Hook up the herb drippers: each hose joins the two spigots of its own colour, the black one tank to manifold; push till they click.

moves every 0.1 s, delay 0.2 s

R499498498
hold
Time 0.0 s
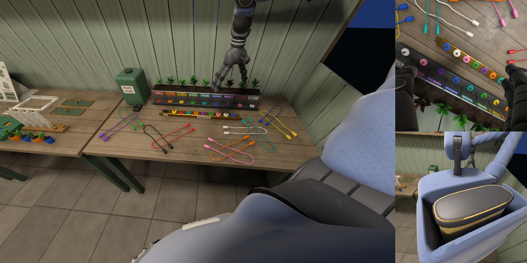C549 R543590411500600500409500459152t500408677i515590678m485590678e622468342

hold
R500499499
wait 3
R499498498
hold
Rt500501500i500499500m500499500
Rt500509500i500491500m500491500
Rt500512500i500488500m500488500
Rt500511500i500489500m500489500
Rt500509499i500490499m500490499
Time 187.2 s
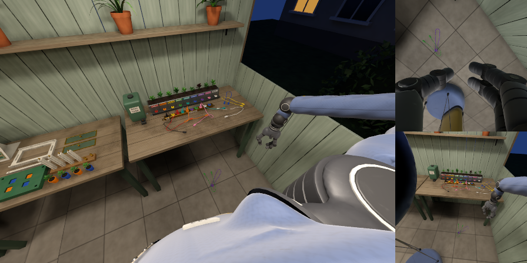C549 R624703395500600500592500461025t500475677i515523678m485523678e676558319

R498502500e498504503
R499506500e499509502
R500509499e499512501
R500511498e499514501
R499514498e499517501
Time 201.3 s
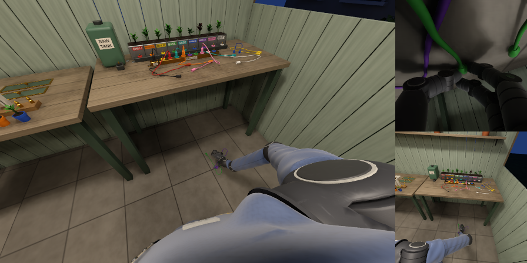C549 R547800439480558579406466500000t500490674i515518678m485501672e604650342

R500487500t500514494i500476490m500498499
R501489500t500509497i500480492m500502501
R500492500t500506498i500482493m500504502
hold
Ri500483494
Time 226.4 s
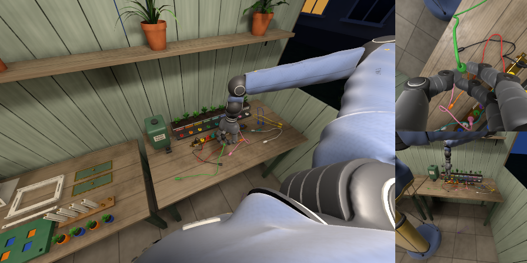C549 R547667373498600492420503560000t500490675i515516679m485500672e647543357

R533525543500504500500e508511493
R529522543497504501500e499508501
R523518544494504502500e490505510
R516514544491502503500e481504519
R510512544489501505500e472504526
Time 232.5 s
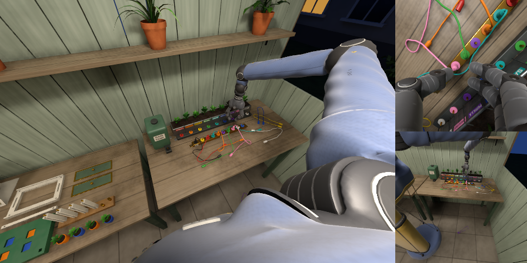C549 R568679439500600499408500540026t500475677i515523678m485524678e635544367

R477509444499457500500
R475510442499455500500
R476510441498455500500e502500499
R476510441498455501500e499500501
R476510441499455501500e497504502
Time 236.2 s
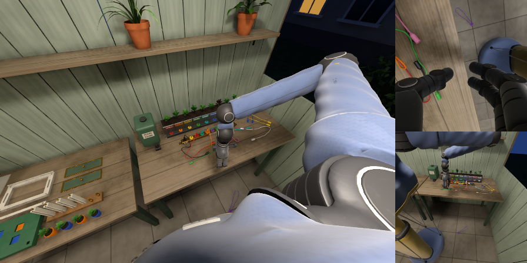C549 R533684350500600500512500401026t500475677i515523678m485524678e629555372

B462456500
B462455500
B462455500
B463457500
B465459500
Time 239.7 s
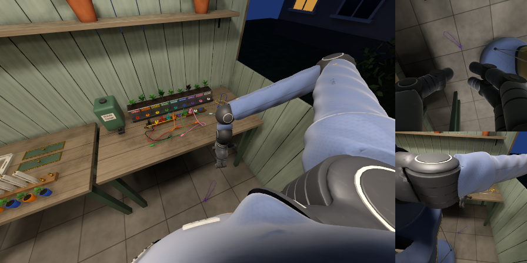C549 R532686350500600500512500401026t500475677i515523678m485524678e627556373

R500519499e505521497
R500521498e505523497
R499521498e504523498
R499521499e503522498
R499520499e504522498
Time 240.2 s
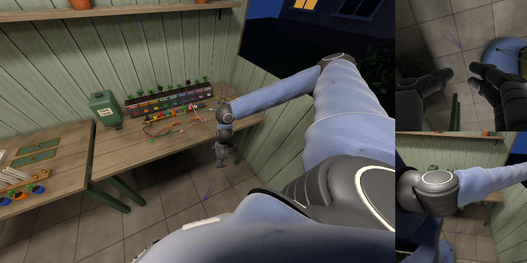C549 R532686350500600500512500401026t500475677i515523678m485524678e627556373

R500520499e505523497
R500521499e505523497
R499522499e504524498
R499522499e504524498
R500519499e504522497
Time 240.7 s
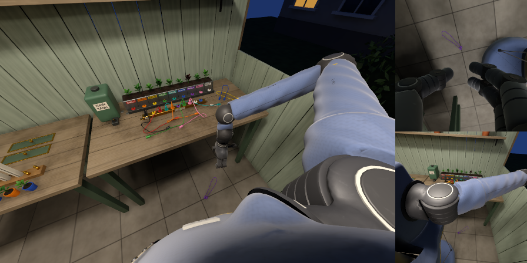C549 R532686350500600500512500401026t500475677i515523678m485524678e628556373

R500519499e504522497
R499520499e503522498
R499522498e504524498
R499521499e504523498
R500522499e503524497
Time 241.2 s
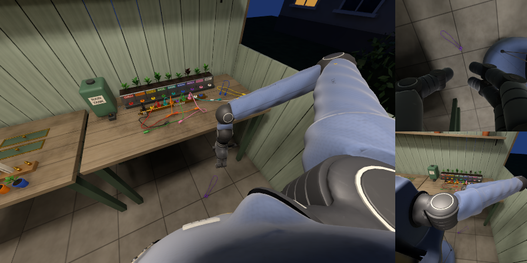C549 R532686350500600500512500401026t500475677i515523678m485524678e628556373

R500521499e504524497
R500521499e504523497
R499519499e503521498
R499518499e503521498
R499520499e504522498
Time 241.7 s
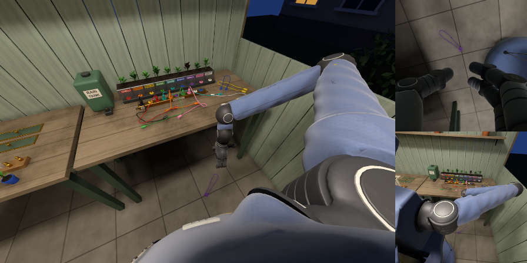C549 R533686351500600500512500401026t500475677i515523678m485524678e628556373

R500519499e504521497
R500515499e504517498
R500515498e503518498
R499519498e503522498
R499520499e503522498
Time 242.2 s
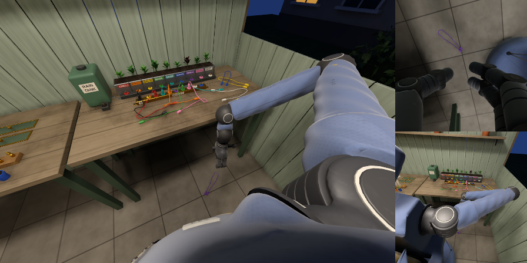C549 R533686351500600500512500401026t500475677i515523678m485524678e628556373

R500518500e503520498
R500515499e504519497
R500512499e504516497
R499508499e503511498
R499505499e503508498
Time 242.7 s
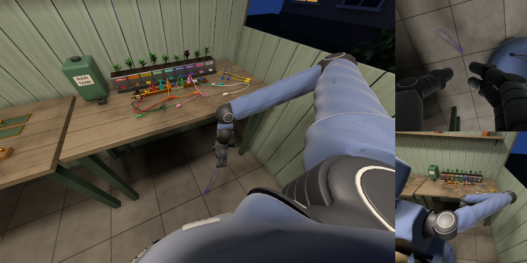C549 R533684351500600500512500401026t500475677i515523678m485524678e628555373

hold
hold
hold
R500500499
R500502499
R500506499e503507498
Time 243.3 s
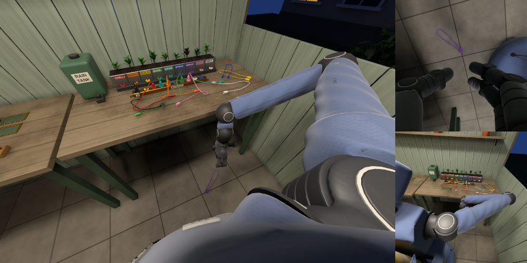C549 R533684351500600500512500401026t500475677i515523678m485524678e628555373

R499511499e503514498
R499516499e503519498
R500521499e502522498
R500523499e502522499
R499522499e503524498
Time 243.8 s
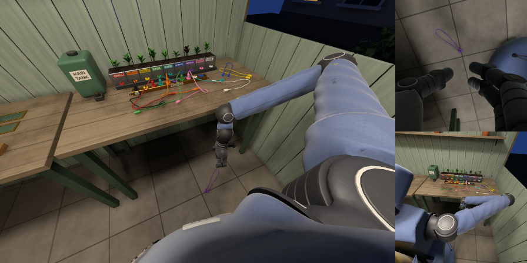C549 R533685351500600500512500401026t500475677i515523678m485524678e628557373

R499516500e504519498
R500515500e504518498
R500519499e503522498
R500521499e503523498
R500522499e503523498
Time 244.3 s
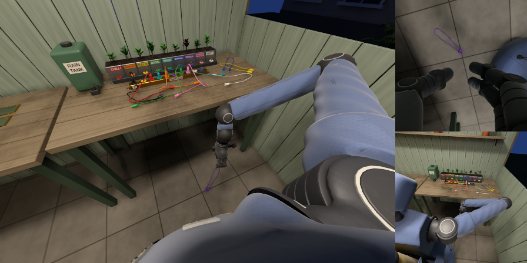C549 R533685351500600500512500401026t500475677i515523678m485524678e628558373

R499521499e503522499
R499517499e503521498
R500517499e503520498
R500519499e503521498
R499518500e502520499
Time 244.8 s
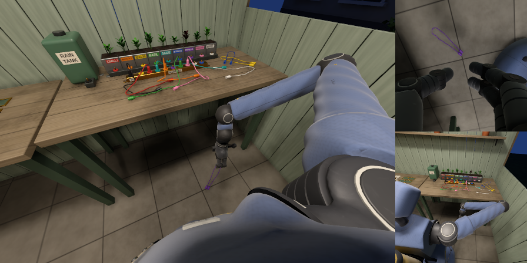C549 R533686351500600500512500401026t500475677i515523678m485524678e628558373

R499519500e503521499
R500521499e503524498
R500519499e503523498
R500513499e504518498
R500508499e503513497
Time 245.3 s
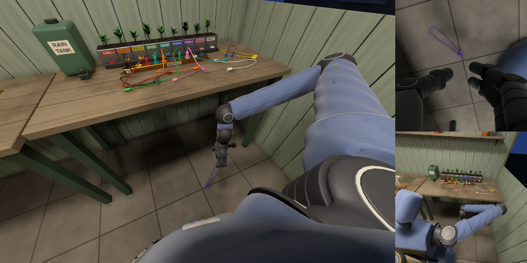C549 R533686351500600500512500401026t500475677i515523678m485524678e628557373

Re502505498
hold
hold
hold
R498507500
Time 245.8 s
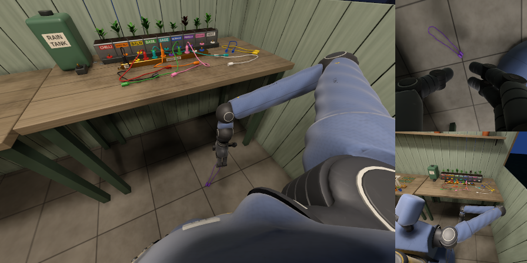C549 R533684351500600500512500401026t500475677i515523678m485524678e629555373

R496516500
R494527500497498502500
R493537500493495504500
R492546501487491508500e507523493
R491550502483488511500
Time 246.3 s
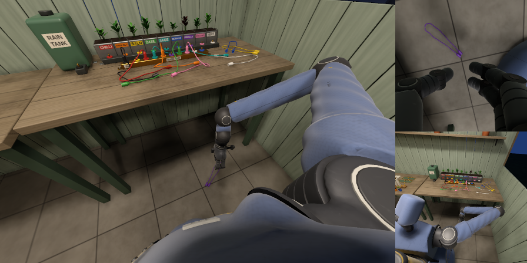C549 R530696351498600494516495401026t500475677i515523678m485524678e627562374

R491551503483488513500
R491551503483488514500
R491550503483489515500e486531503
R492549502484490516500e479531506
R493549502485490516500
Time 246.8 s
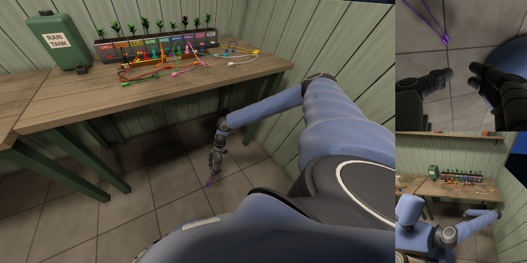C549 R524724351482590460541470414026t500475677i515523678m485524678e623577374

R493549502486490516500
R494548502487492516500
R494547502488493516500
R495545501490494514500
R495541501492496511500
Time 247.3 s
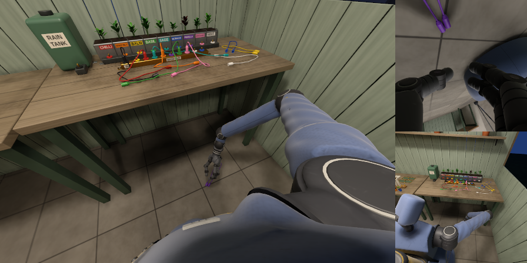C549 R520751352468567433565464433026t500475677i515523678m485524678e604600377

R496536500496498506500
R497531500
R498522500501500500500
R499513499
R500506500
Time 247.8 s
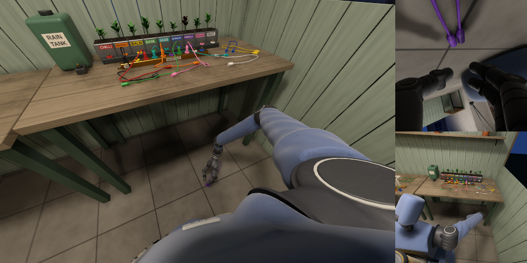C549 R518770352465557426572466439026t500475677i515523678m485524678e588617375

hold
hold
hold
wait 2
R501498501
hold
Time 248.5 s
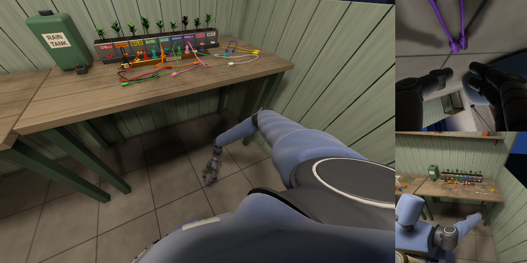C549 R518772352465558427572466439026t500475677i515523678m485524678e587618374

hold
hold
R500501502500500501500t500496500i500505500m500505500
R501504506501500503500
R501508511504500506500m500504500
R502512514505501509500
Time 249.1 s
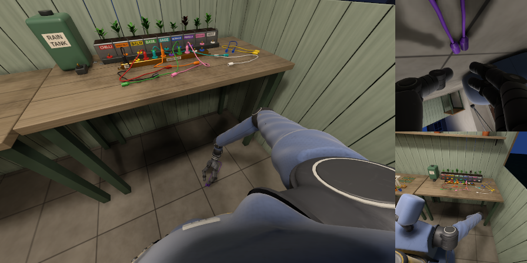C549 R519773354463557427572468439032t500472677i515526678m485527678e587619374

R502513513505501509500
R501513511505501508500
R501513507504501505500
R501513503
R500509501
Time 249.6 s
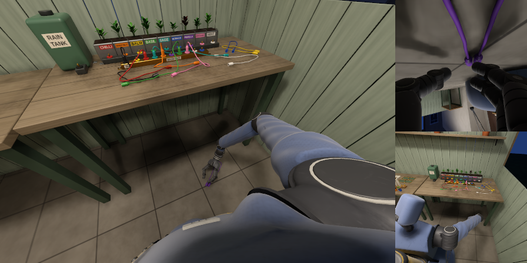C549 R519780360454557432575484436035t500471677i515528678m485528678e587625370

R500506500501500500500
R501502499
R503500498
R507500496
R510500495
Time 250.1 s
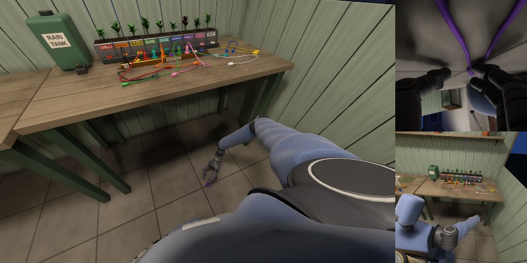C549 R520784360454557432575485436034t500471677i515527678m485528678e586628369

R511500494
R511500494500500500500i500505502
R510500494i500507502
R507499495t500504500i500501502m500495500
R503494497t500504499i500500501m500496499
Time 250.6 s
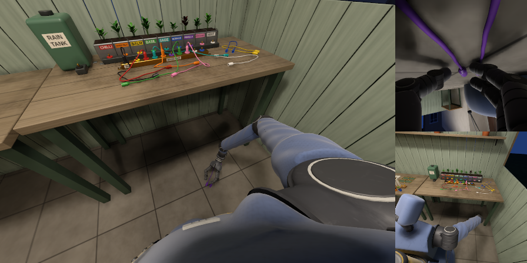C549 R524783358454557432575485436033t500471677i515524677m485528678e590627369

R499488498t500516495i500490497m500488496
R495484498498500497500t500527488i500478492m500479492
R493482497496500493500t500525489i500479492m500480493
R489483493495500491500t500489504i500507503m500507503
R488485490494500490500t500480509
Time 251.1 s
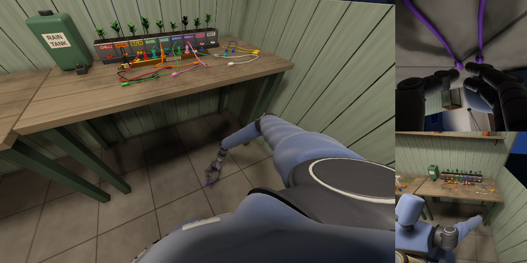C549 R523778356457558431574479436000t500495667i515508672m485509672e591622371

R490489490495499492500
R494493493498499495500m500506502
R498496497
hold
hold
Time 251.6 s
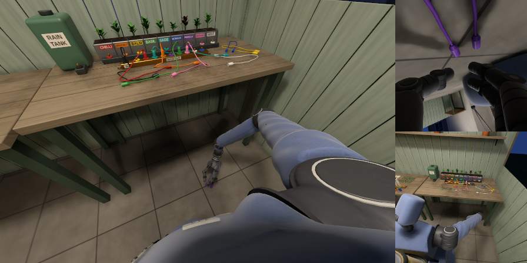C549 R519773352464558427571467438025t500476676i515522678m485523678e588619374

R499502499
R499507499
R499513499499499500500
R499518500
R499518500500499500500
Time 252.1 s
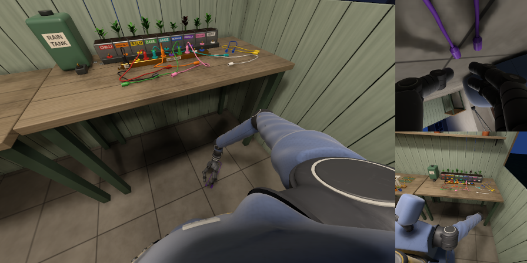C549 R519776352464557426572466439025t500476676i515523678m485523678e585622373

R499516499
R499511500t500504499i500497499m500497499
R500506500t500500501i500501500m500499500
R502504499t500504499i500496499m500495499
Rt500510496i500491497m500490497
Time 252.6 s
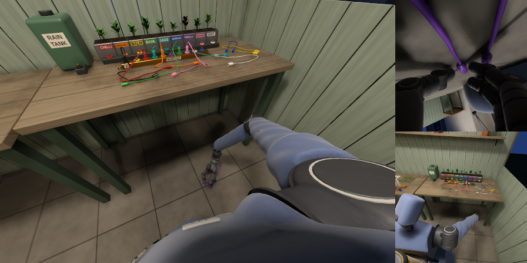C549 R518784352464557426573467440020t500479675i515522677m485522678e578629371

R504503498t500519492i500482494m500483494
Rt500525488i500479492m500480492
Rt500519491i500480493
Rt500518492i500478492m500490497
Ri500476491
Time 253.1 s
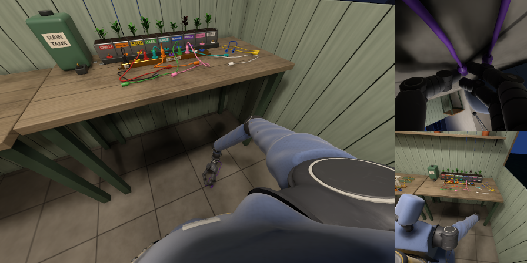C549 R518784352464557426572466440000t500490672i515518676m485503671e578629370

Rt500518491
Rt500519490i500475490m500494497
R503501498m500494497
hold
R503501499
hold
R503501500
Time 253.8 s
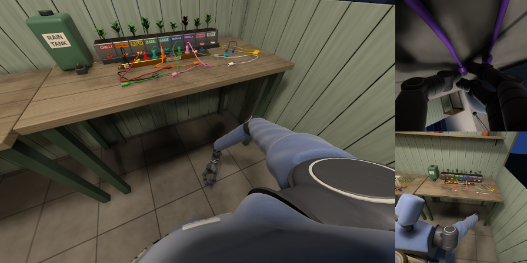C549 R518784352465557426572466440000t500490673i515517677m485501672e578629370

hold
R504501500t500519491i500474489m500494497
hold
R504500500
R503497500
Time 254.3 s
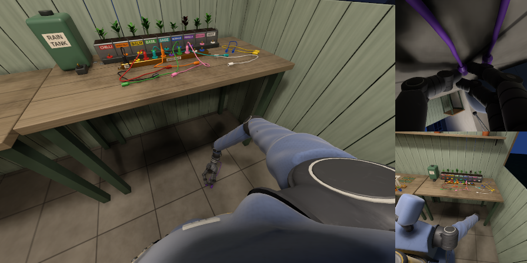C549 R518784352464557426572466440000t500490673i515517677m485501672e578629370

R503494500t500520490i500473488m500493497
R501489500t500518491i500474489m500494498
R500488500t500513494i500478491m500498499
R500489500t500507497i500482493m500502501
R500492500t500505499i500484495m500504502
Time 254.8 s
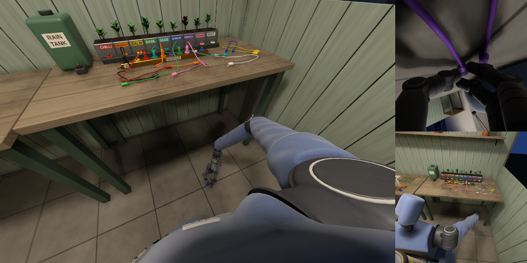C549 R519781352465557426572466439000t500490673i515518678m485501672e581626372

Rt500505498
hold
Rt500509496i500484494m500499500
hold
R502496499
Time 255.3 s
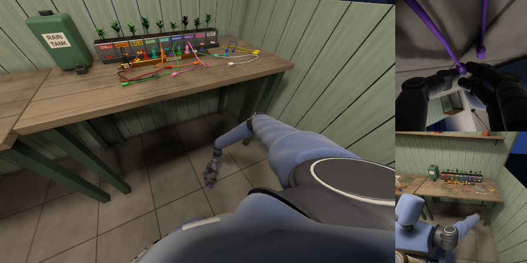C549 R519779353465557426572466440000t500487675i515516678m485504674e582625372

R506490498501500500500
R511485498506500497500
R514481497513500493500e537466507
R514478497519500491500t500512496i500484494m500499500
R514477496523499489500t500515494i500482493m500497499
R514476496524500488500t500516493i500480492m500496498
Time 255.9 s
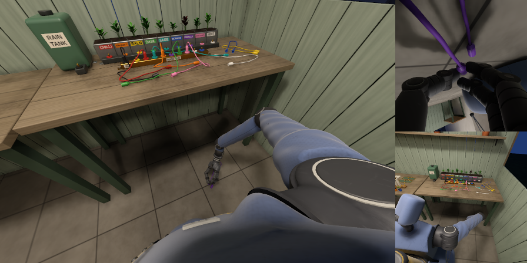C549 R525773351469569435570470435000t500487675i515516678m485504674e598610375

R513476496524500488500t500512494i500481492m500498499
R512477495524501488500t500508496i500483493m500501500
R511477496524502487500t500511495i500481492m500499500
R510476496524503487500t500516492i500478490m500496498
R509473496519505490500t500519490i500476489m500493496e510496496
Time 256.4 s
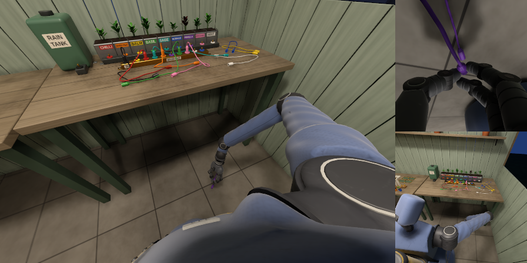C549 R532761350487596474564488424000t500488675i515517679m485503674e614594374

R508469498513508493500t500521489i500474488m500492496e516498492
R507464500507513495500t500523487i500471486m500491495
R506457501502518498500
R501449501500523499500t500523488i500470486m500491496
R496444502500526499500t500523488e511474500
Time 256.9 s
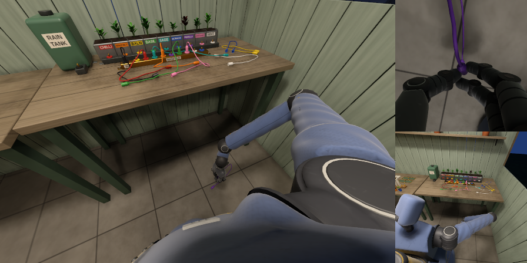C549 R537743350499600500549501413000t500489675i515517678m485500672e624588371

R492442504500528499500e506473503
R490442504499528499500e504475503
R490442503499528499500e502474504
R490443503499528499500e501474504
R491451503499524499500e496476505
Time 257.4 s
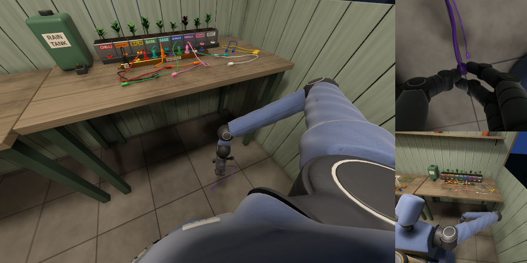C549 R534712351499600501501501400000t500489675i515517678m485499673e629573371

R492461502499519499500e492476507
R492466501499517499500
R489461501499520499500
R484451500499524499500
R477446498499527499500e481471513
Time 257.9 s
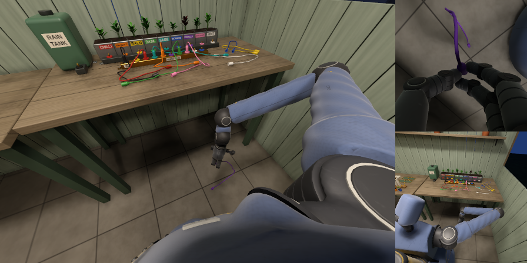C549 R530688352499600501461500408000t500489675i515517678m485499673e627561373

R473447496500528499500
R469449495500528499500
R465451493499528499500e464469518
R463453491499528499500e458467517
R461454490499528499500e459468515
